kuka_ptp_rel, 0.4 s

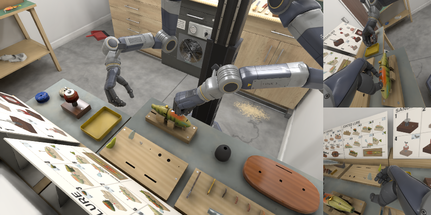R joints 48 9 -26 91 57 -75 -7, 482 -180 986, 0 75 -67, 100 0 0, 38, tips 15 20 124, 21 73 125, 4 73 125, -13 74 121, -28 76 110. L joints 49 65 -108 104 66 -40 -8, 413 41 983, 2 -6 -100, -40 91 -6, 6, tips 15 -32 125, 16 -62 125, 6 -43 73, -10 -40 64, -21 -38 58. Torso joints 725. Base. Camera 878 237 1569, -56 -35 -75, -55 84 2

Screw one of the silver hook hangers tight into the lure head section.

R: PTP_REL {A1 -0.01, A2 0.07, A3 0.00, A4 -0.14, A5 0.05, A6 0.04, A7 -0.05}
R: GRIP(38.4)
L: PTP_REL {A1 0.08, A2 -19.53, A3 3.46, A4 7.79, A5 -44.05, A6 -25.34, A7 44.90}
L: GRIP(5.6)
L: SET_middle({middle_x 0.3, middle_y 0.2, middle_z 1.7})
L: SET_ring({ring_x 0.0, ring_y 0.0, ring_z 1.4})
